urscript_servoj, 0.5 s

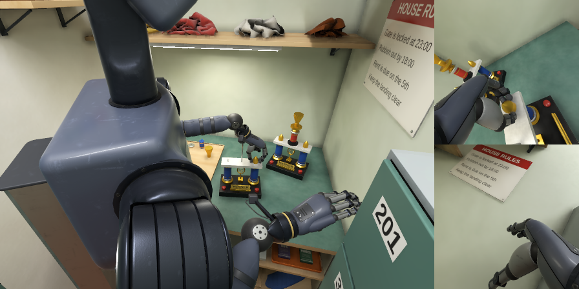R joints -11 13 -38 128 -70 -45 63, 469 -83 1138, 84 -2 -54, 54 -2 84, 96, tips 15 -12 123, 21 106 124, 4 106 125, -13 107 122, -28 104 102. L joints -3 46 -1 104 48 -58 -4, 483 378 969, 0 0 -100, -97 25 0, 23, tips 16 -27 124, 24 -65 125, 6 -66 125, -10 -42 56, -22 -41 51. Torso joints 879. Base. Camera 78 -360 1602, 24 80 -55, 96 -29 -1
servoj([-0.1874, 0.2219, -0.6672, 2.2370, -1.2271, -0.7822, 1.1062]) # right
rq_move(0) # right
set_thumb([0.015, -0.012, 0.123]) # right
set_index([0.021, 0.106, 0.124]) # right
set_middle([0.004, 0.106, 0.125]) # right
set_ring([-0.013, 0.107, 0.122]) # right
set_little([-0.028, 0.104, 0.102]) # right
servoj([-0.0545, 0.7995, -0.0238, 1.8092, 0.8437, -1.0199, -0.0722]) # left
rq_move(193) # left
set_thumb([0.016, -0.027, 0.124]) # left
set_index([0.024, -0.065, 0.125]) # left
set_middle([0.006, -0.066, 0.125]) # left
set_ring([-0.010, -0.042, 0.056]) # left
set_little([-0.022, -0.041, 0.051]) # left
set_torso([0.879])
set_base([0.000, 0.000, 0.0000])

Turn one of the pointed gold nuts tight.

servoj([-0.1861, 0.2216, -0.6665, 2.2357, -1.2255, -0.7821, 1.1058]) # right
servoj([-0.0229, 0.8527, -0.0610, 1.7509, 1.0229, -0.9950, -0.2881]) # left
rq_move(248) # left
set_thumb([0.017, -0.045, 0.119]) # left
set_index([0.023, -0.058, 0.123]) # left
set_middle([0.005, -0.058, 0.122]) # left
set_ring([-0.010, -0.040, 0.061]) # left
set_little([-0.021, -0.039, 0.055]) # left
set_base([0.000, 0.000, -0.0001])
